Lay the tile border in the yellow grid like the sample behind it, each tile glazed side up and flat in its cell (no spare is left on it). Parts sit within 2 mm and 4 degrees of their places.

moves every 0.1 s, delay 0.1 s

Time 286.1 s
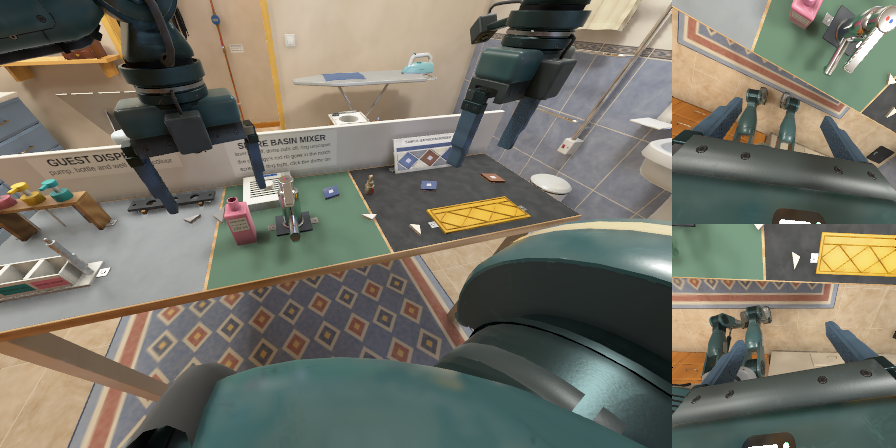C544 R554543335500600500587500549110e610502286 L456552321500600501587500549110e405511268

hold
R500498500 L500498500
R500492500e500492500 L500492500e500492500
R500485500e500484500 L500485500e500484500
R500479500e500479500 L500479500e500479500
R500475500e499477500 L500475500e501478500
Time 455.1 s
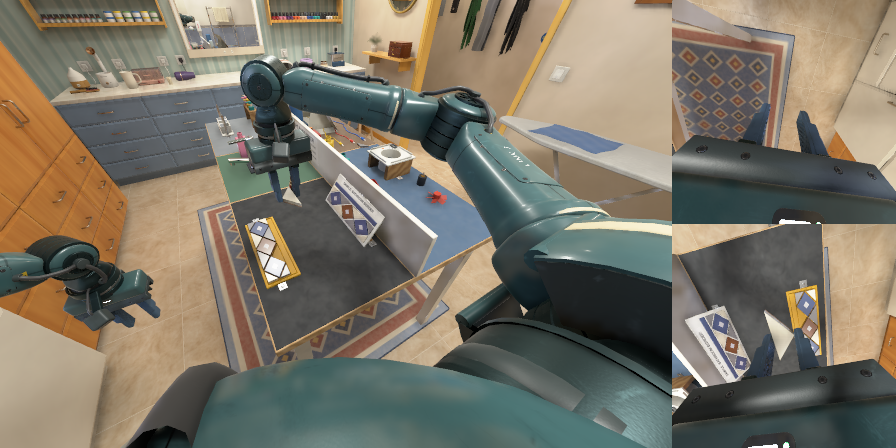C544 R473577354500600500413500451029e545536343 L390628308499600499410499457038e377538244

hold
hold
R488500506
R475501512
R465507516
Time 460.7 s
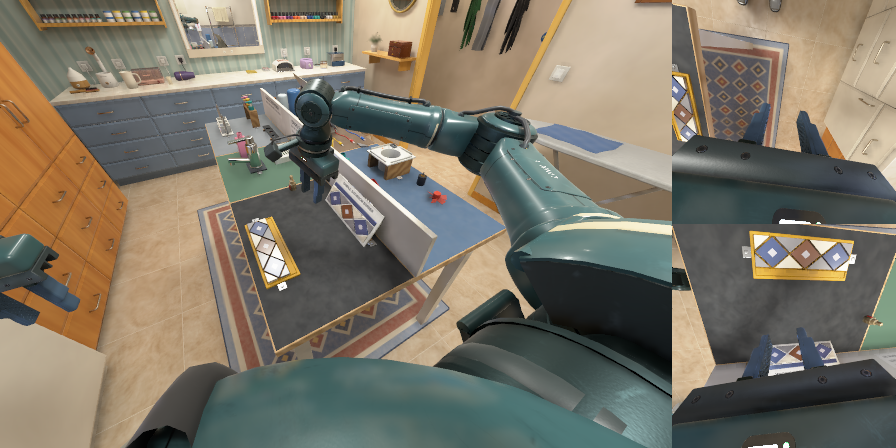C544 R486585366488598514437481575036e565543341 L391586290500600500410500457038e372521219

R519501501501511500500 L500500488
hold
L500501500
hold
B500499499
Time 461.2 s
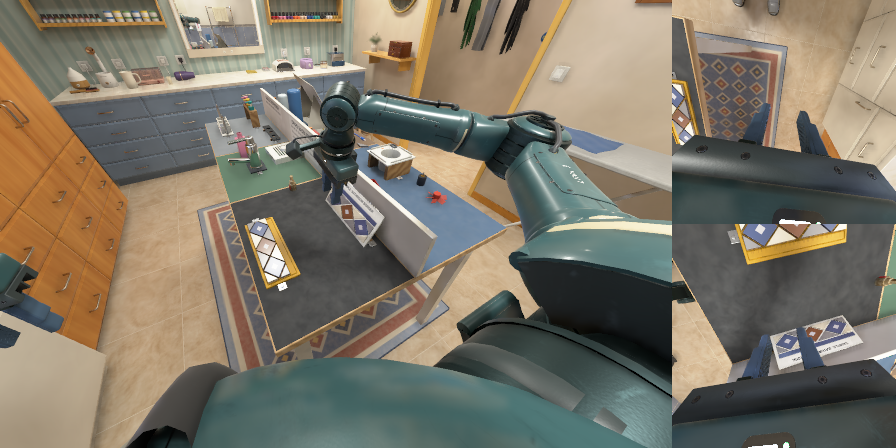C544 R496585366490598518452479585036e573543339 L391587285500600500410500457038e372523213

L500500500 B499496493
B498491483
B496485470
B495479458
B493474448
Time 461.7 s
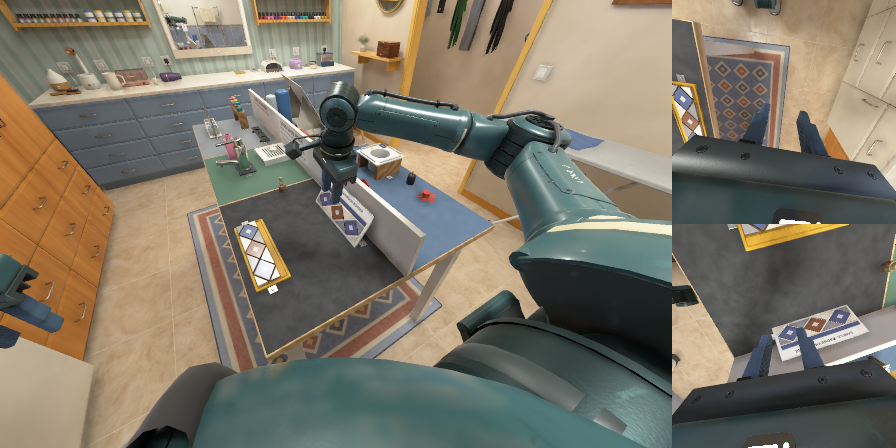C544 R496585366490598518452479585036e573543339 L391587285500600500410500457038e372523213

B492471441
B491468436
B491467433
B490467433
B491468435
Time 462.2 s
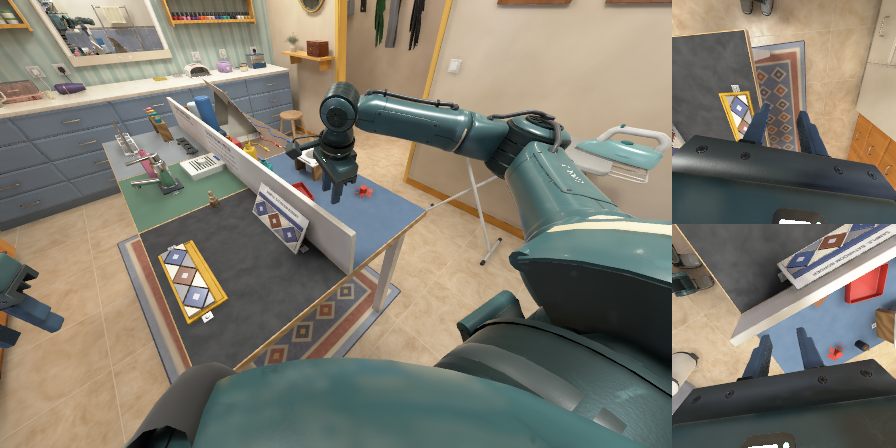C544 R495585366490598518452479585036e573543339 L391587285500600500410500457038e372523213

B492470440
B493474447
B494478456
B495483467
B497489479
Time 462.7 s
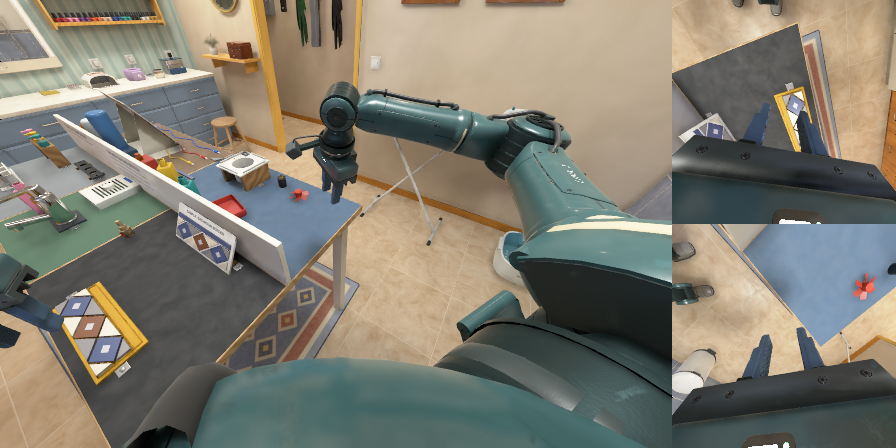C544 R495585366490598518452479585036e573543339 L390587284500600500410500457038e371523213

B499496491
B503498496
B508495494
B514489488
B520484483
